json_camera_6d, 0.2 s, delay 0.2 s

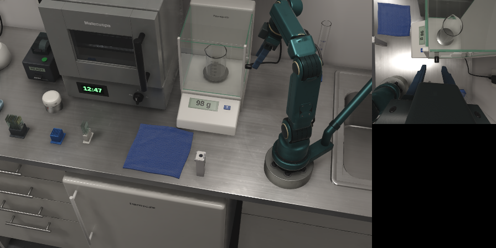R 221 -198 1520, -27 49 83, 30 -77 56, 40. Camera 1299, -3 -64 -77
{"arm": {"position": [0.221, -0.198, 1.520], "rotation": [-0.913, -0.404, -0.062, 0.303, -0.771, 0.560], "gripper": 0.040}}

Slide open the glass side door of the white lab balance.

{"arm": {"position": [0.219, -0.205, 1.529], "rotation": [-0.926, -0.345, -0.154, 0.211, -0.811, 0.545], "gripper": 0.040}}
